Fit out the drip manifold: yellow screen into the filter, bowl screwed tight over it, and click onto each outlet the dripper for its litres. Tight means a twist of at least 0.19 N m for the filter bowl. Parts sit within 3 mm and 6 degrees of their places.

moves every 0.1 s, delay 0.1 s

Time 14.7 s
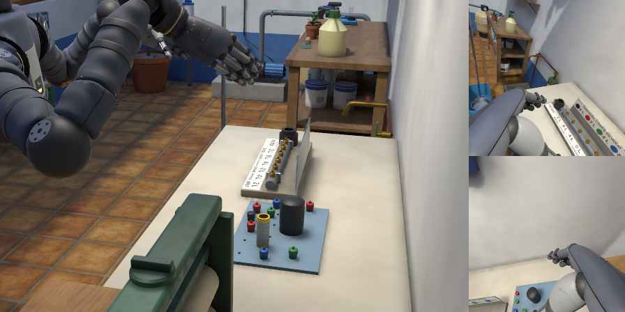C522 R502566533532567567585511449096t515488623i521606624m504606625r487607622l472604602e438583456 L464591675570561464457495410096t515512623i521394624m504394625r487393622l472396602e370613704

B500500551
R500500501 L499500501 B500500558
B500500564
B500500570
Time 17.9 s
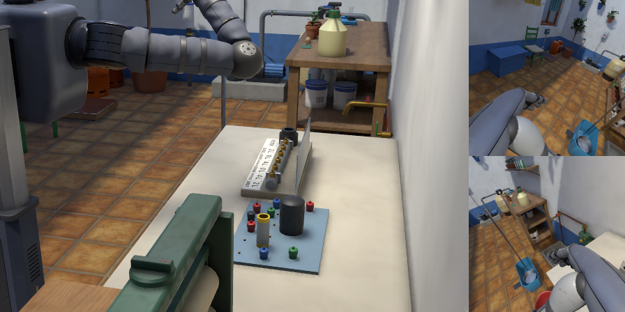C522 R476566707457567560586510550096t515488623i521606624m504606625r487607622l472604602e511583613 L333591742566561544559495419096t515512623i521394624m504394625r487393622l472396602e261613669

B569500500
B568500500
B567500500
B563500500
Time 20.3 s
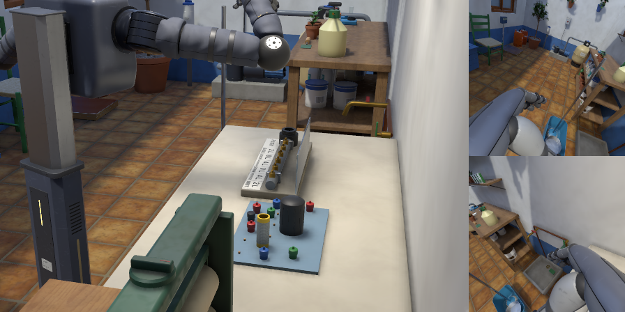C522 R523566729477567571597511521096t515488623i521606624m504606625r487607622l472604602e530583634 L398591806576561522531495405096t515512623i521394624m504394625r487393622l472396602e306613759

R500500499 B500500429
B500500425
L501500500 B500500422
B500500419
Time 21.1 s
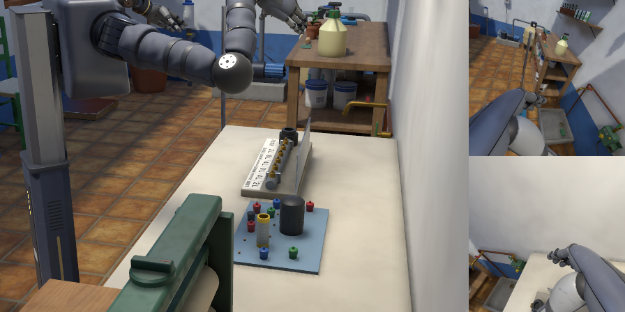C522 R539566664511567573596511476096t515488623i521606624m504606625r487607622l472604602e504583576 L462591788578561486486495401096t515512623i521394624m504394625r487393622l472396602e358613788

B500500412
R499500499 B500500412
B500500412
B500500412
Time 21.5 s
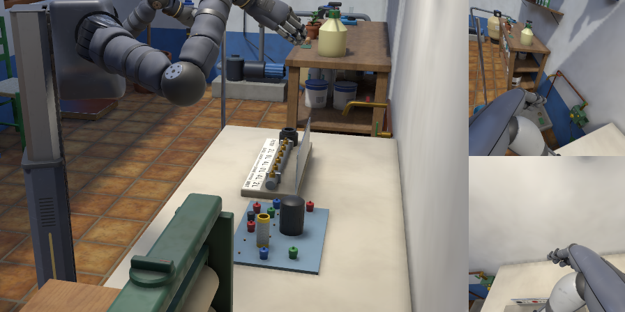C522 R535566626530567568587511452096t515488623i521606624m504606625r487607622l472604602e478583550 L492591766571561466461495408096t515512623i521394624m504394625r487393622l472396602e391613792

B500500414
B500500415
B500500417
B500500419
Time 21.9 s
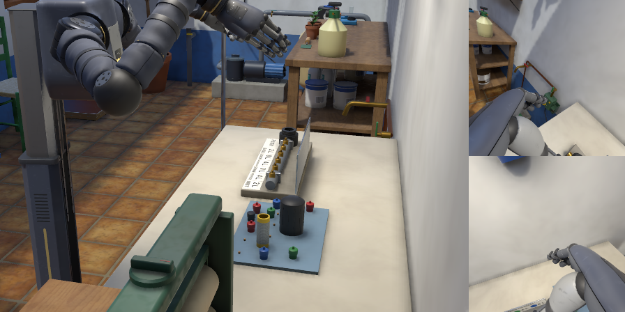C522 R521566591546567558572511431096t515488623i521606624m504606625r487607622l472604602e446583533 L515591738561561449439495421096t515512623i521394624m504394625r487393622l472396602e424613789

B500500423
B500500426
B500500429
B500500432
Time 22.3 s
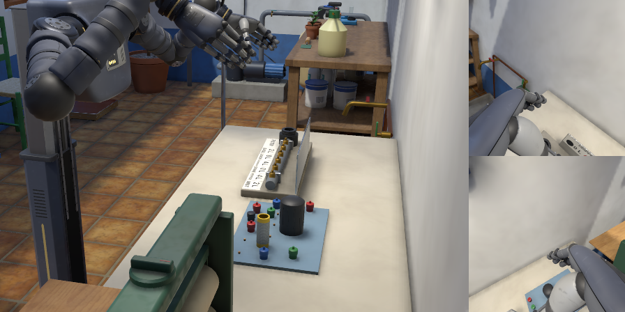C522 R501566564558567547554511417096t515488623i521606624m504606625r487607622l472604602e415583524 L529591709547561437422495437096t515512623i521394624m504394625r487393622l472396602e452613778

B500500437
L499500501 B500500441
R501500501 B500500446
B500500451
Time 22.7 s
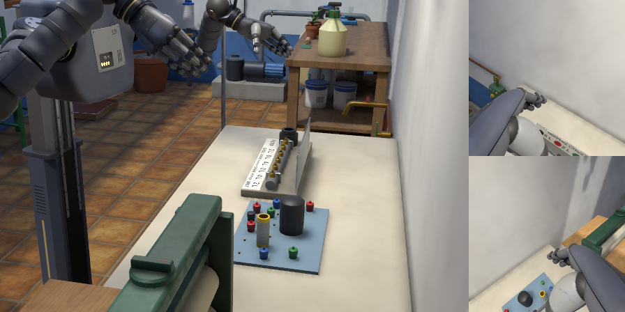C522 R482566546566567535538511408096t515488623i521606624m504606625r487607622l472604602e388583522 L535591683535561429412495452096t515512623i521394624m504394625r487393622l472396602e473613765

B500500456
B500500461
B500500467
L500500501 B500500473
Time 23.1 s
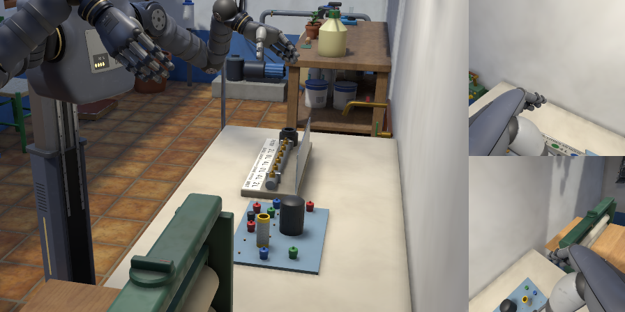C522 R466566536569567526526511404096t515488623i521606624m504606625r487607622l472604602e370583524 L537591665526561425407495464096t515512623i521394624m504394625r487393622l472396602e486613753

B500500478
R501499501 B500500484
L500499501 B500500490
R501500501
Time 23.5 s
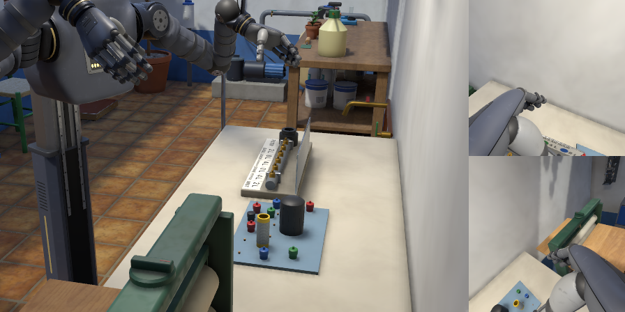C522 R459566532571567522521511403096t515488623i521606624m504606625r487607622l472604602e361583526 L536591656521561424405495469096t515512623i521394624m504394625r487393622l472396602e492613747

L500500501
hold
R500500500
hold
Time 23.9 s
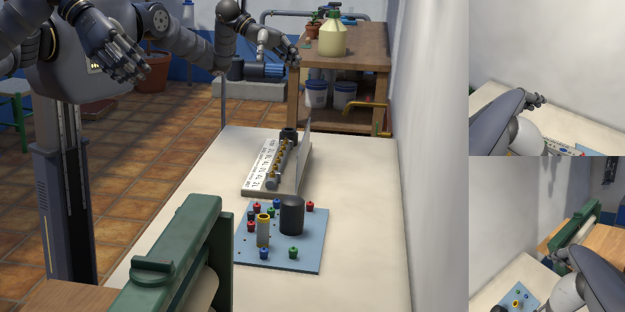C522 R459566532571567522520511403096t515488623i521606624m504606625r487607622l472604602e360583526 L536591656521561424405495470096t515512623i521394624m504394625r487393622l472396602e493613746

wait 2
Li501500500r500508501l500501501
Li502500500m501500500r500538496l502520507
Lm502500500r502563471l505552498
Li502500500r502553450l507562471
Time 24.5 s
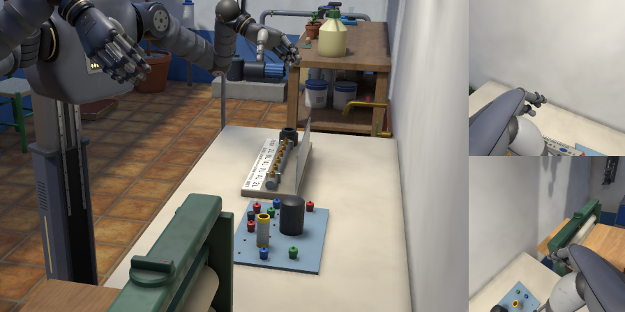C522 R459566532571567522520511403096t515488623i521606624m504606625r487607622l472604602e360583526 L536591656521561424405495470096t515512623i522395624m505394625r487419621l473408608e492614746

Lr502526452l505541452
Lr501505473l502514462
Ll500500483
hold
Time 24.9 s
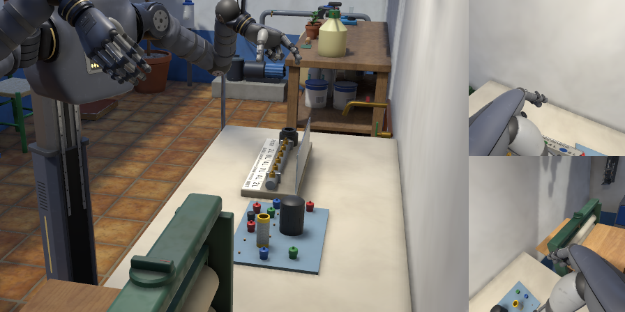C522 R459566532571567522520511403096t515488623i521606624m504606625r487607622l472604602e360583526 L536591656521561424405495470096t515512623i524395624m506394625r490460568l478462563e492614746

L500502495501502500500t500492501i500511501m500508500r500499498l501499498
L499506487503506501500t500488501i500515501m500512500r500499499
L498509477506510501500t500488501i500513500m500512500
L498512469508514501500t500488500i500511500m500512500l500500499
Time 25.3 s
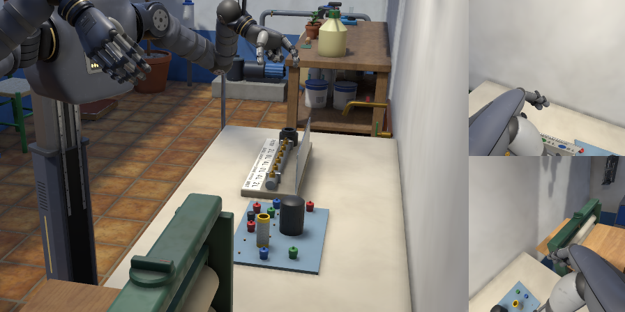C522 R459566532571567522520511403096t515488623i521606624m504606625r487607622l472604602e360583526 L536593653516564425403495475082t515503624i524407626m506403625r490460566l479461560e494612745

L498514466509516501500t500487500i500512500m500512500
L498514466509517501500t500487500i500505500m500512500
L498513467510517501500t500495500i500505500m500505500
L498512468510517500500t500496500m500505500
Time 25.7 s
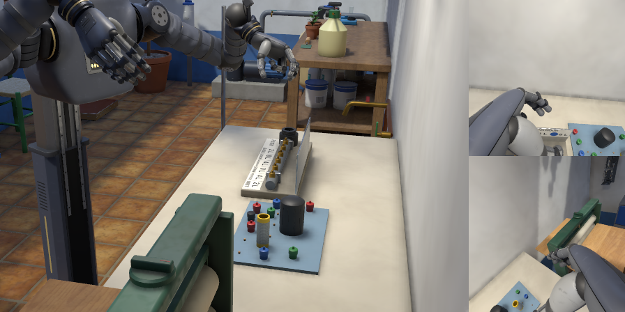C522 R459566532571567522520511403096t515488623i521606624m504606625r487607622l472604602e360583526 L534599639498574432400496498055t515488624i524418625m506418625r490460566l479461560e502608739

L498512468509518499500t501488499i499508500m500506499r500500499l500500499
L498512469509517498500t500498500i500501500m500502500r500501500l501500500
L497512470509517498500t501485498i499508499m500508499r500500499l500500499
L497512471509517497500t499505500i500497500m500498500r500500501l500500501
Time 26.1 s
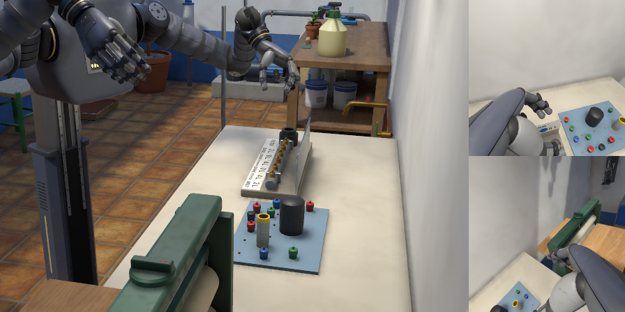C522 R459566532571567522520511403096t515488623i521606624m504606625r487607622l472604602e360583526 L533605626484583446403496522044t515482624i523423626m506422625r490460566l479461559e509609727

L498511472509517496500
L497511472509517496500
L497511472508517496500
L497511473508517495500
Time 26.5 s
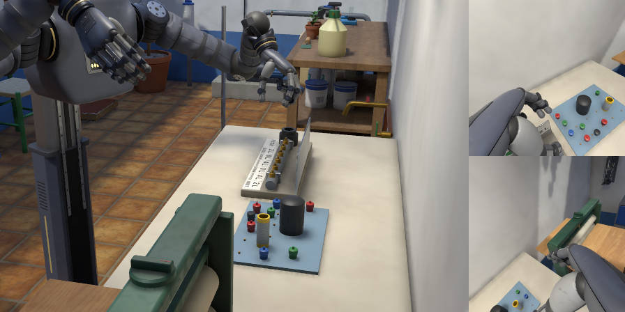C522 R459566532571567522520511403096t515488623i521606624m504606625r487607622l472604602e360583526 L531610614477590463411496546049t515485624i523421626m506421625r490460567l478461560e513609714

L497511473507517494500
L496511473507517494500
L496512473507516493500
L496511473506516493500
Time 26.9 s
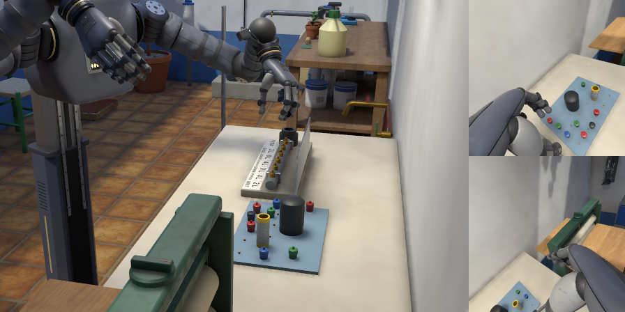C522 R459566532571567522520511403096t515488623i521606624m504606625r487607622l472604602e360583526 L529615603477595479426497567050t514486624i523421626m506420625r490460567l478461560e515608702

L496511473506517492500
L496511473506517492500
L496512474505517492500
L496512474504517492500
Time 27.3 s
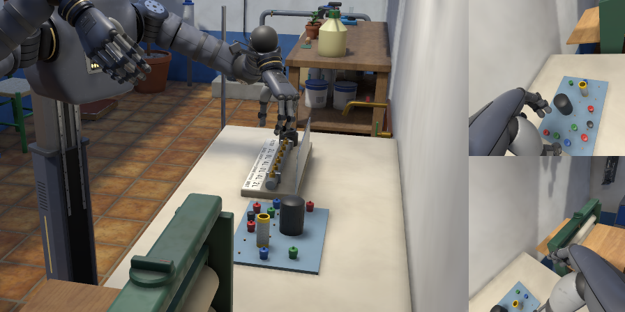C522 R459566532571567522520511403096t515488623i521606624m504606625r487607622l472604602e360583526 L528620592485599493444497583050t514486624i523421626m506420625r490460567l478461560e516607690

L495512474504517491500
L495512474503517491500
L495512473502517490500
L495513473502517490500
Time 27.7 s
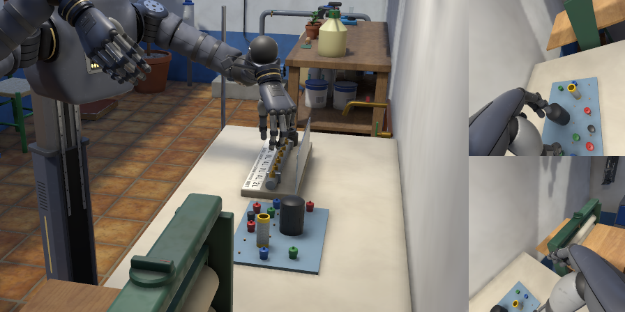C522 R459566532571567522520511403096t515488623i521606624m504606625r487607622l472604602e360583526 L526625581497600501467498594050t514486624i523421626m506420625r490460567l478461560e515605680

L495514473502517490500
L495514473501516491500
L495514473500516491500
L495514473500517490500
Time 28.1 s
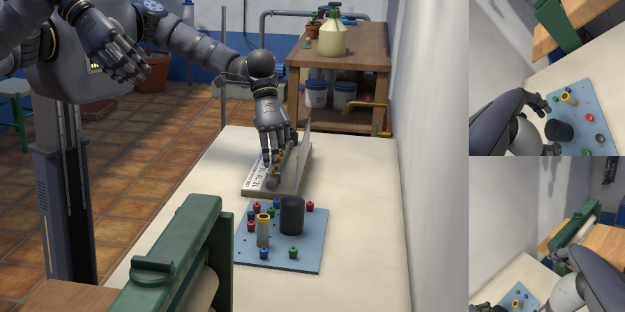C522 R459566532571567522520511403096t515488623i521606624m504606625r487607622l472604602e360583526 L525631570512599502491499600050t514486624i523421626m506420625r490460567l478461560e513604670

L495515472499517490500
L494516471499517490500
L494518470498517490500
L495519469497517490500
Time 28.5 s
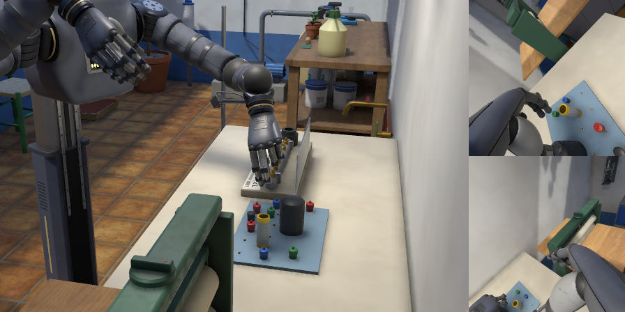C522 R459566532571567522520511403096t515488623i521606624m504606625r487607622l472604602e360583526 L523638557526597497516499599050t514486624i523421626m506420625r490460567l478461560e509604661

L496519472497515492500
L496518478497512494500
L497513486498508495500
L499506495
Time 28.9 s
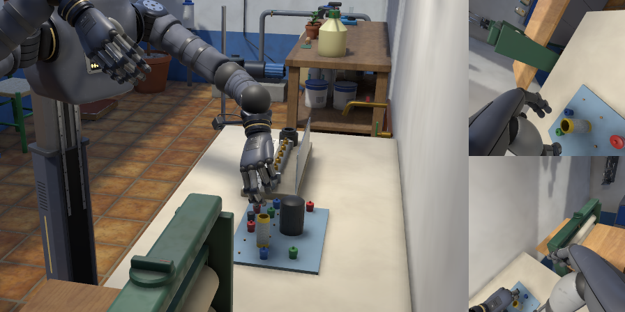C522 R459566532571567522520511403096t515488623i521606624m504606625r487607622l472604602e360583526 L521646546534593487535500593050t514486624i523421626m506420625r490460567l478461560e503605652

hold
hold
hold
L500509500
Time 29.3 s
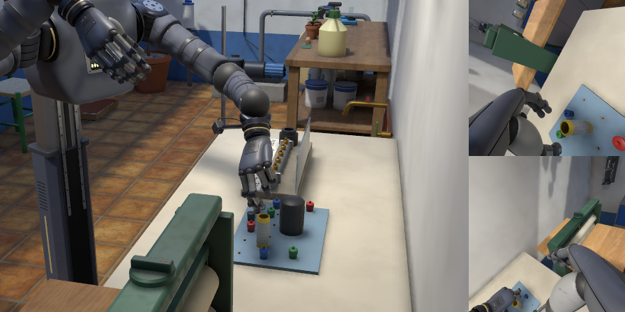C522 R459566532571567522520511403096t515488623i521606624m504606625r487607622l472604602e360583526 L521646545536592486537500593050t514486624i523421626m506420625r490460567l478461560e502605651

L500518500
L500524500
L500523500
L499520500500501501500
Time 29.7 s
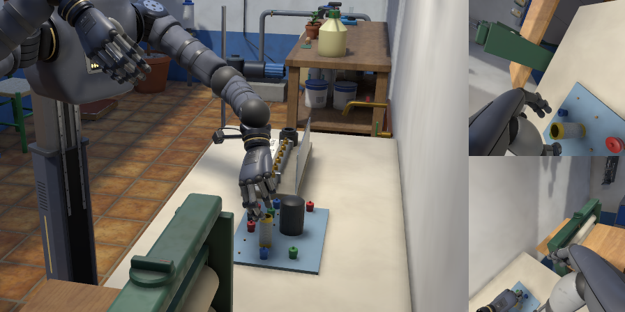C522 R459566532571567522520511403096t515488623i521606624m504606625r487607622l472604602e360583526 L521654545536592486537500593050t514486624i523421626m506420625r490460567l478461560e501607651

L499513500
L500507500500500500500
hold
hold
